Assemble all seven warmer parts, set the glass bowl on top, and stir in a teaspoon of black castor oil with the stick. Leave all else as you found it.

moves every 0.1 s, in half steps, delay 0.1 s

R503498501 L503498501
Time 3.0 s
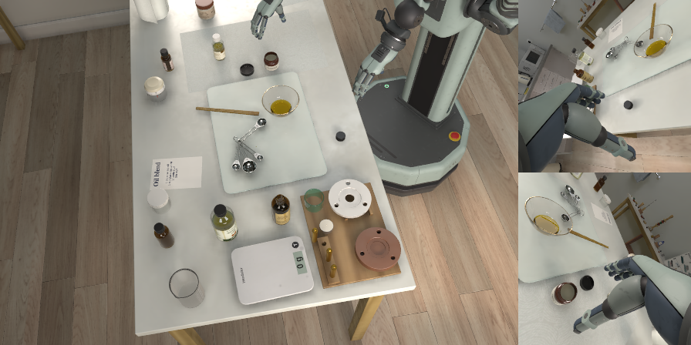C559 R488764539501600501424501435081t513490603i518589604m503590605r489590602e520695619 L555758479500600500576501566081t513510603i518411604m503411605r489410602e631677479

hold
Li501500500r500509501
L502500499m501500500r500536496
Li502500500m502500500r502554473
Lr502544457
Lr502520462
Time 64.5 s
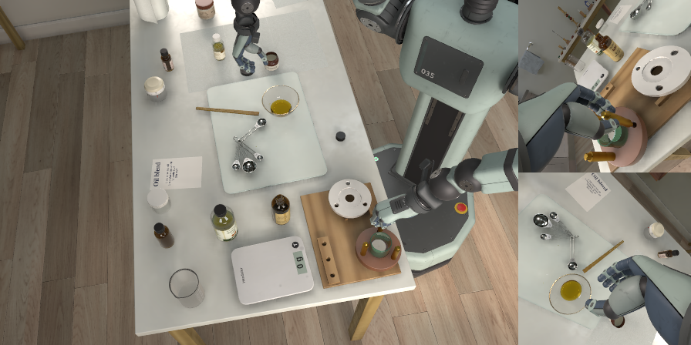C559 R480748487556583492417556502032t513517604i518561606m503561605r490562602e526648480 L556775382496600499599504515007t513470604i520451605m505452605r492464547e630680366

hold
hold
L503500501
L504502500503500501500
L504506500505500502500
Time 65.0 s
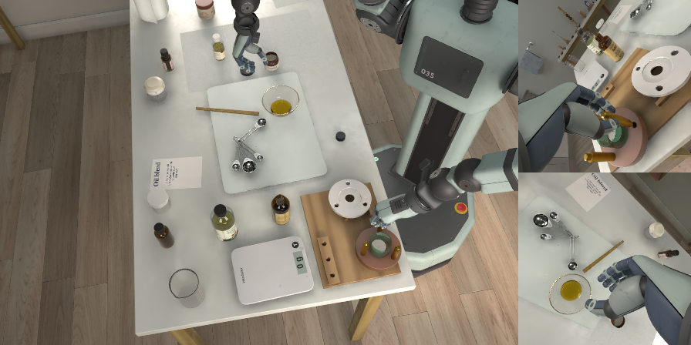C559 R480748487556583492417556502032t513517604i518561606m503561605r490562602e526648480 L556776382496600499599504515007t513471604i520451605m505452605r492464547e631681365

L504508500
L503510501e500514494
L501508502e498514494
L501508502
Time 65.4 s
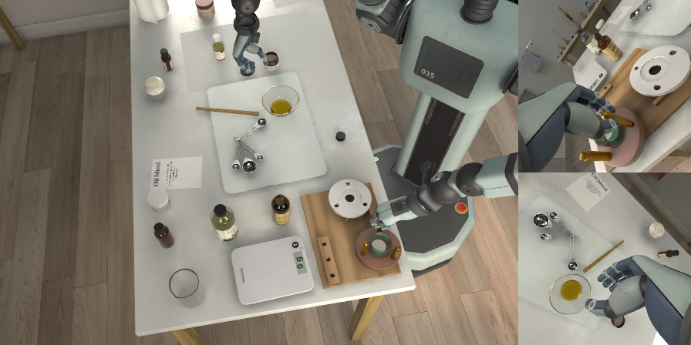C559 R480748487556583492417556502032t513517604i518561606m503561605r490562602e526648480 L556778382495600502599505515007t513471604i520451605m505452605r492464547e631683364

L503508501
L503508501
L503508501
L503506501
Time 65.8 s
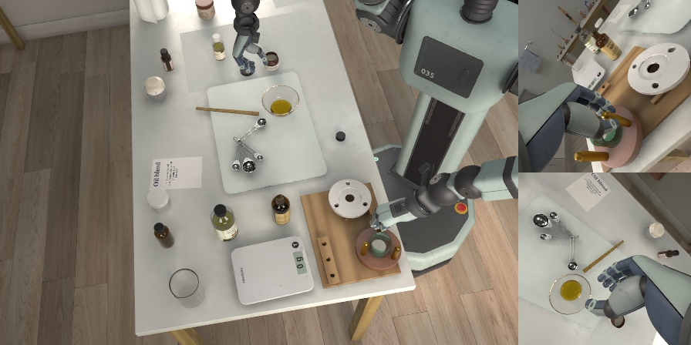C559 R480748487556583492417556502032t513517604i518561606m503561605r490562602e526648480 L556780382495600502599505515007t513471604i520451605m505452605r492464547e631685363

hold
hold
L503502501t500495499i500503499m500502499
Lt501500500i500500501m500501500
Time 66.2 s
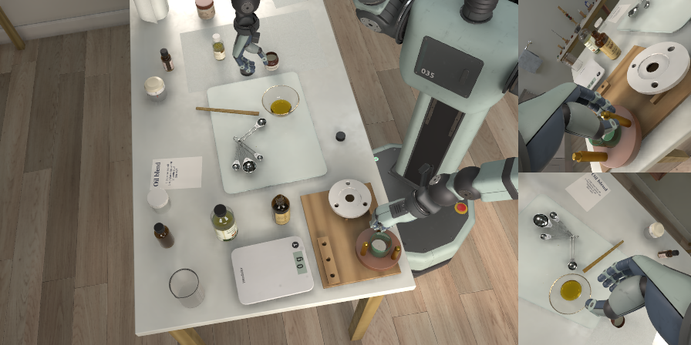C559 R480748487556583492417556502032t513517604i518561606m503561605r490562602e526648480 L556780382495600501599505515007t513471604i520451605m505452605r492464547e631685363

Lt500501500i500499500m500499500
hold
Lt500501500i500499499m500499500
Lt500501500i500498500m500498500
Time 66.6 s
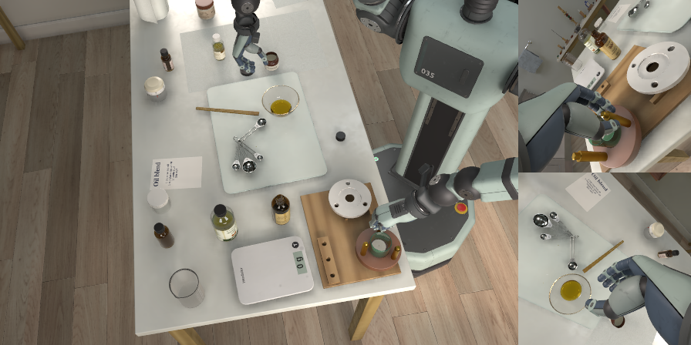C559 R480748487556583492417556502032t513517604i518561606m503561605r490562602e526648480 L556780382495600501599505515010t513472604i520449606m505451605r492464547e631685363

Lt500505500i500494500m500494500
Lt500507500i500492500m500490500r500501504
Li500494500m500493501
Lr500500505
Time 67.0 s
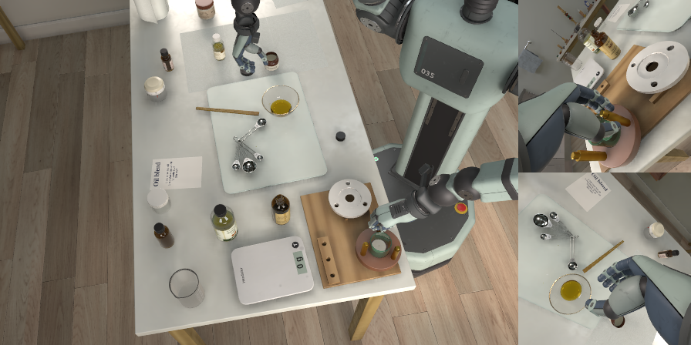C559 R480748487556583492417556502032t513517604i518561606m503561605r490562602e526648480 L556781382495600501599505515022t513477605i520443605m505443605r492465549e631685363

Lm501499500r500501505
hold
L502494499r500501503
L502486499
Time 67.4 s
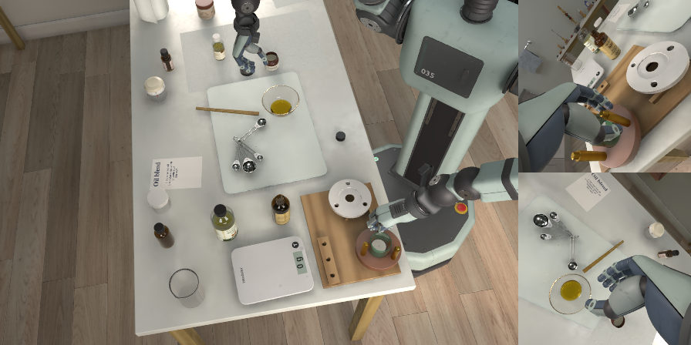C559 R480748487556583492417556502032t513517604i518561606m503561605r490562602e526648480 L556780382495600502599505515026t513479604i520441606m505441605r492466554e631685363

L503472501
L501458502
L501456502
L502464499
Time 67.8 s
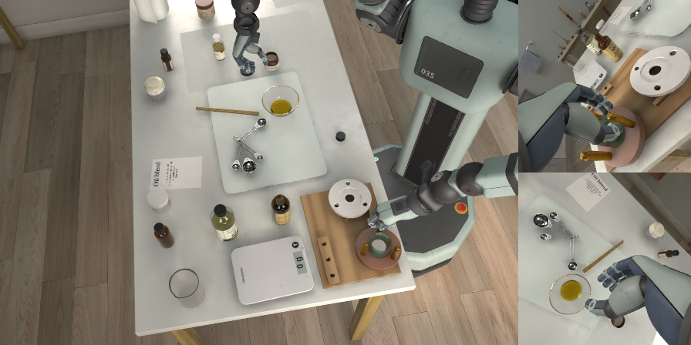C559 R480748487556583492417556502032t513517604i518561606m503561605r490562602e526648480 L556774382495600501599505515026t513480604i520441606m506441605r492466555e633680365

L503480501
L503492501
hold
hold
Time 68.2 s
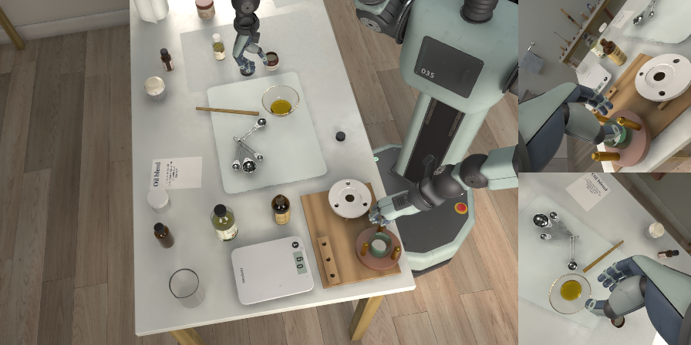C559 R480748487556583492417556502032t513517604i518561606m503561605r490562602e526648480 L556771382495600502599505515026t513480604i520441606m506441605r492466555e634678366

hold
Lt500504501i500496501m500498501r500500501
Lt500513502i499486502m499491502r500502511
Lt500523500i498476500m499482502r498490535
Lt500525498i498476498m498476500r497463545
Lt500519497r497448534
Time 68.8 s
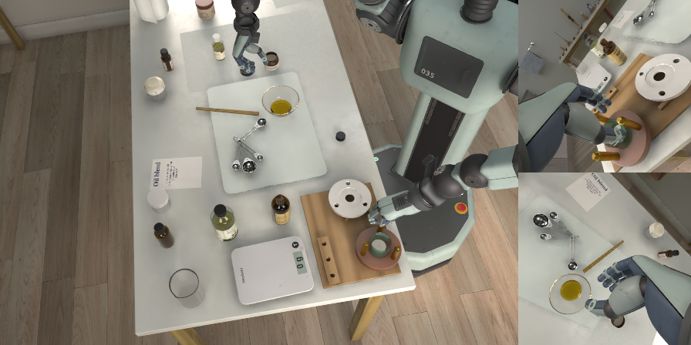C559 R480748487556583492417556502032t513517604i518561606m503561605r490562602e526648480 L556771382495600501599505515058t513496606i519422607m505428607r491465580e634678366

Li499492498m499486498r499458513
Lr501480500
Lr501488498
hold
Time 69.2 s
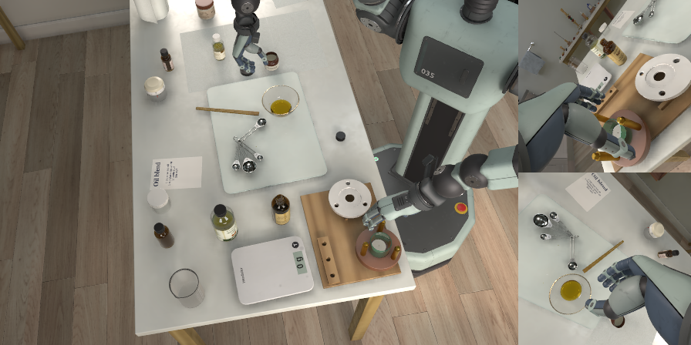C559 R480748487556583492417556502032t513517604i518561606m503561605r490562602e526648480 L556771382495600501599505515081t513510603i518412604m504411605r489416603e634678366

L501498502t500494501i500502501m500501500r500500499
L496498506498498501500t500491501i500505501m500505500r500507499
L488498513498496501500t500488501i500508501m500509500r500510500
L473500525499494503500t500494500i500510500m500511500r500510500
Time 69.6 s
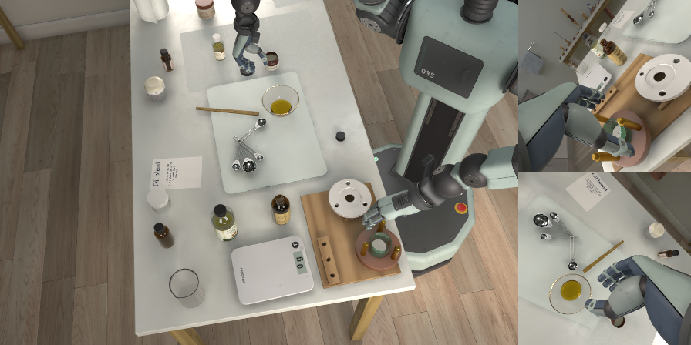C559 R480748487556583492417556502032t513517604i518561606m503561605r490562602e526648480 L555770382495600501599505516076t513503604i517416606m504414605r490417602e632677367

L460500539500492504500t500495500i500506500m500511500r500505500
L447500551498488505500t500497500i500503500m500505500r500504500
L436498562496486506500t500497500m499500500r500502500e402496540
L430500568494484507500t500493500i500503500m499500500
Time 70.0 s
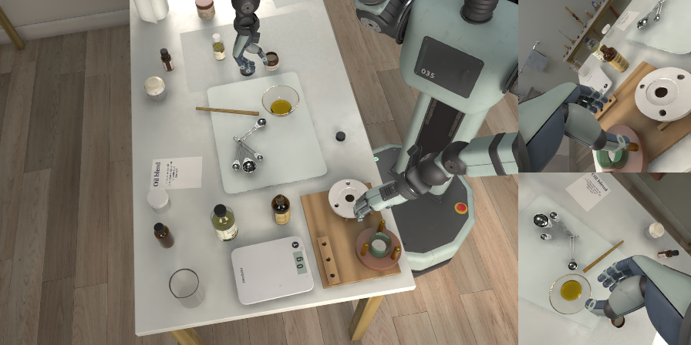C559 R480748487556583492417556502032t513517604i518561606m503561605r490562602e526648480 L546771391492600499597508523060t513497604i517423606m504424605r490424602e616676373

L431504566497484508500t500499500i500500499m500502500
L446524553498488507500i500499500m501500500
L463544538498492505500i500501500m500502500
L485556517m500501500
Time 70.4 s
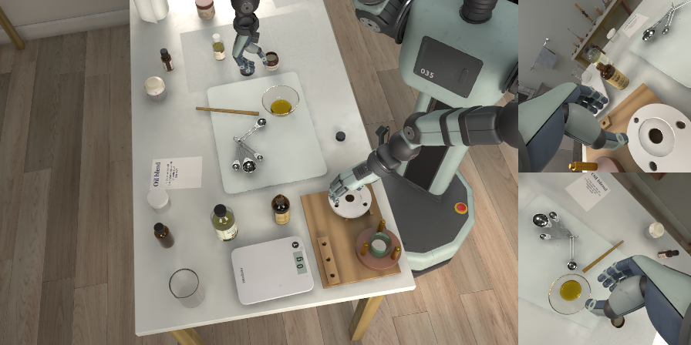C559 R479749487556583492417556502032t513517604i518561606m503561605r490562602e527648480 L532774403488599496594513532058t513494604i517423605m503425605r490425602e597680383

L498556505
L503542501
L503526501
L503512501
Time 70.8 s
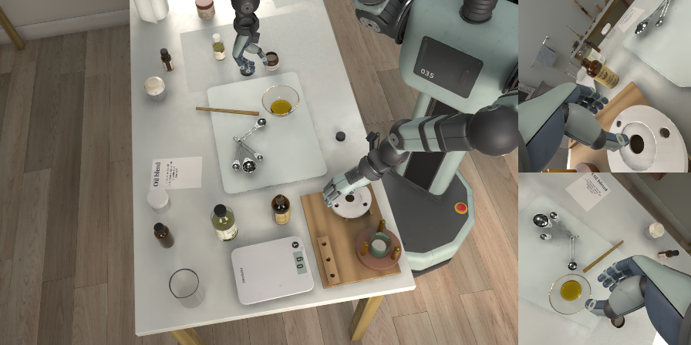C559 R480748487556583492417556502032t513517604i518561606m503561605r490562602e527648480 L531784405487599495594514533057t513495604i517426605m503426605r490425602e592687384

L504504500500498500500
hold
hold
L502498499
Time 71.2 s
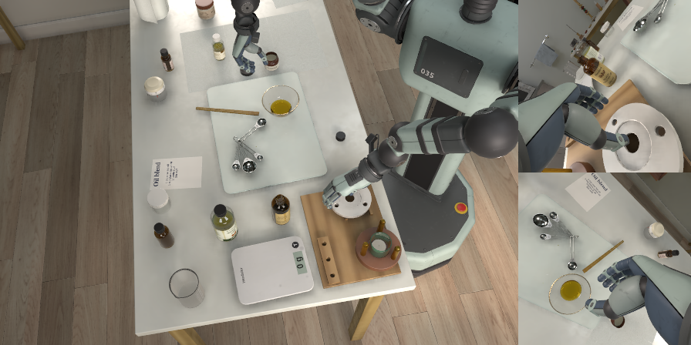C559 R480748487556583492417556502032t513517604i518561606m503561605r490562602e527648480 L531785405487599495593514533057t513495604i517426605m503426605r490425602e592687384

hold
L502502499t500499500r500502500
L501510497t500494500i500503500m500502500
L501520497t500499500i500501500m500501500r500501500
L501530497i500501500m500501500
L502532499
